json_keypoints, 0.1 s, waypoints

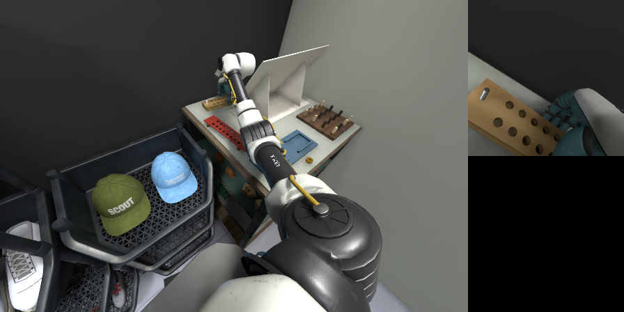R 623 -579 30, 0 0 -100, 98 -21 0, 52, tips 15 12 124, 21 79 125, 4 80 125, -12 79 122, -28 90 109. Base. Head -46 45. Camera 108 -72 456, 40 -50 -76, -71 -70 8
{"arm": {"points": [623.4, -579.2, 149.8, 587.8, -571.5, 29.9, 658.2, -586.7, 29.7], "thumb": [15.3, 12.2, 124.3], "index": [21.1, 78.7, 125.2], "middle": [3.9, 79.6, 124.7], "ring": [-12.4, 79.0, 121.9], "little": [-27.8, 90.0, 109.0]}, "base": [0.0, 0.0, 0.000], "head": [-0.800, 0.779]}

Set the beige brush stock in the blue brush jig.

{"arm": {"points": [622.4, -579.2, 189.8, 595.2, -573.0, 69.7, 650.8, -585.2, 70.0], "thumb": [16.4, 34.5, 120.4], "index": [20.2, 64.7, 123.3], "middle": [3.9, 72.4, 123.7], "ring": [-12.4, 75.6, 121.1], "little": [-27.8, 90.2, 109.0]}, "base": [-0.2, -0.5, 0.001], "head": [-0.783, 0.781]}
